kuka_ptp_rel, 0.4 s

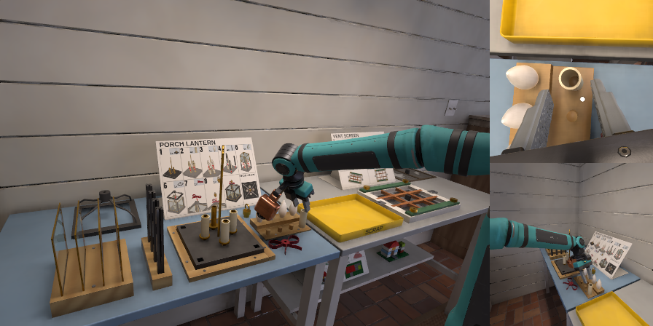R joints -4 -3 113 -31 75 -76, 606 -73 100, 0 -50 -87, -100 0 0, 41. Base. Camera 78 728 555, 69 -65 -31, -67 -74 7

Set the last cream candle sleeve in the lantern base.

PTP_REL {A1 1.70, A2 0.86, A3 2.37, A4 -0.66, A5 -3.42, A6 0.57}
